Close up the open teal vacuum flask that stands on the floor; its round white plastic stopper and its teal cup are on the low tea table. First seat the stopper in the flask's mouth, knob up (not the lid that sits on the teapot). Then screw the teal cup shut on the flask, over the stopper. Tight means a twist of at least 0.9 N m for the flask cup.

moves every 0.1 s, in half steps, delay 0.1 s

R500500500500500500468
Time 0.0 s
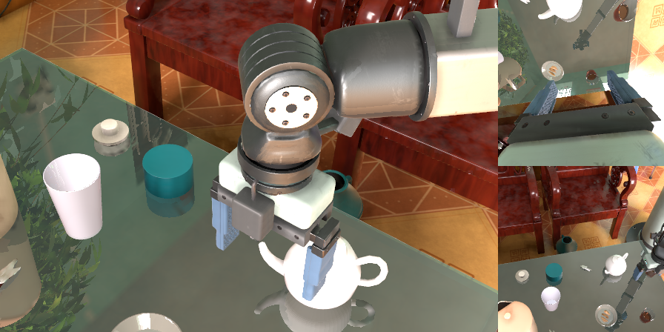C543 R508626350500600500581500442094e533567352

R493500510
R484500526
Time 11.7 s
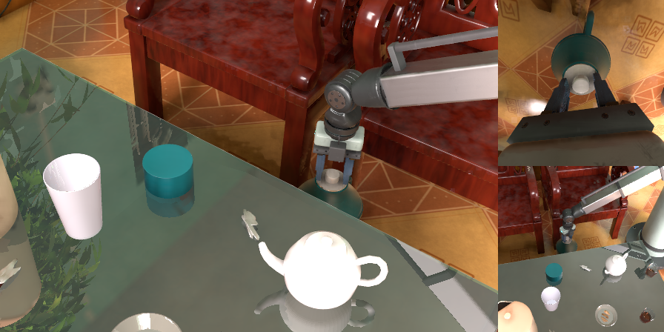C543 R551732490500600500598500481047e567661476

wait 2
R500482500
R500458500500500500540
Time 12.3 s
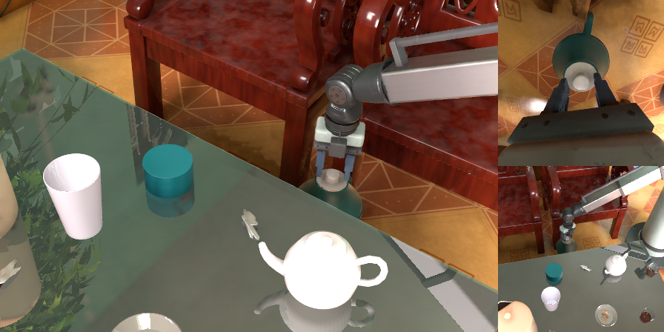C543 R551728490500600500598500481047e567658476

R500396500500500500540
R500394500500498500539
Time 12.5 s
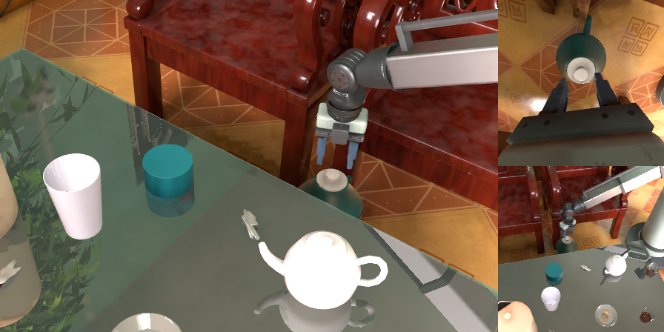C543 R551718490500600500598500481055e568648476

R500390500
R500390500
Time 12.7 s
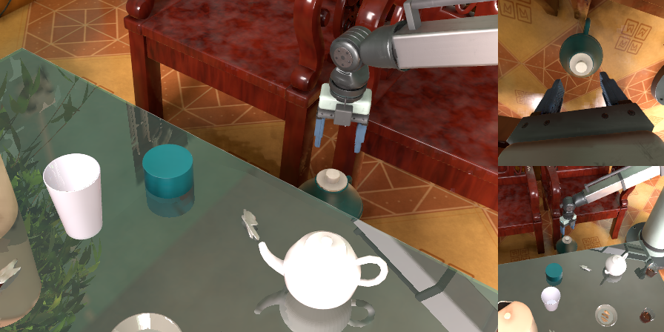C543 R551706490500600500598500482073e568638475

R499390499
R496392496
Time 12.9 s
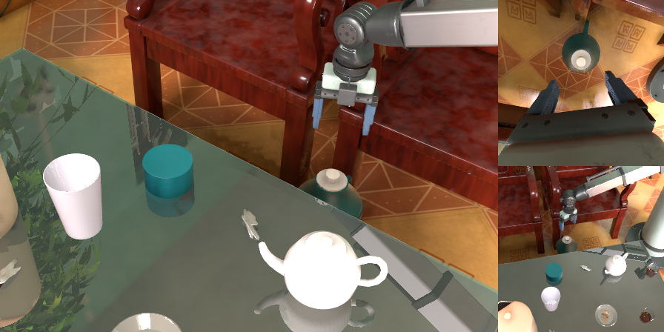C543 R551694490500600500598500482091e569627475

R481398488
R460410478500498500500
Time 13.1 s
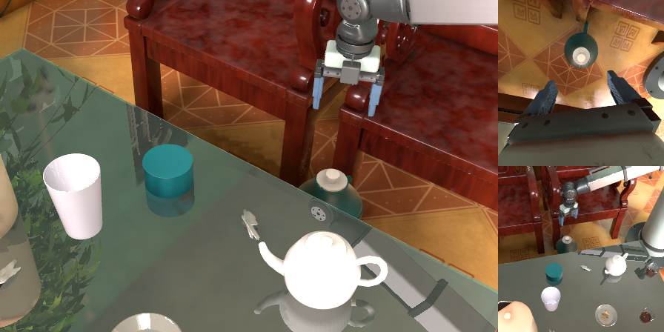C543 R550682489500600500598500482094e569616474

R433438464
R414470452
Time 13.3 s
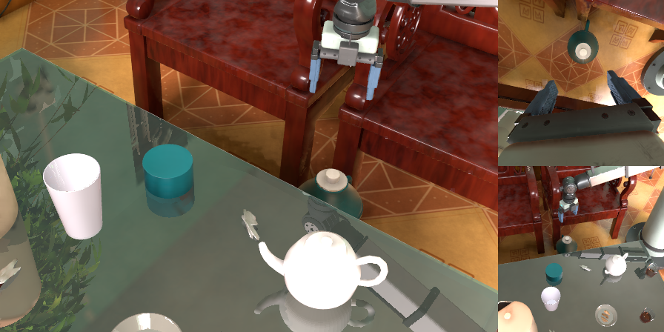C543 R546672487500600500599500483094e565607472

R407492448
R403498443
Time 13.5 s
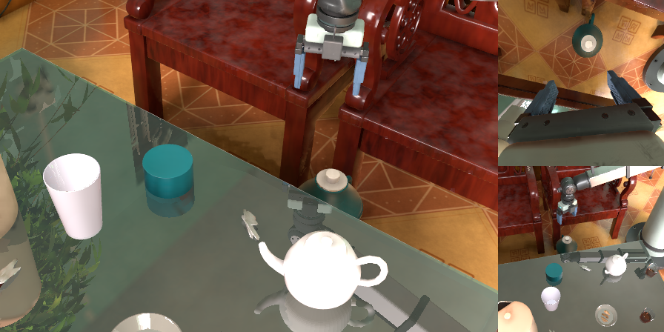C543 R538668482500600500599500483094e557604468

R405500446500498500500
R405500446
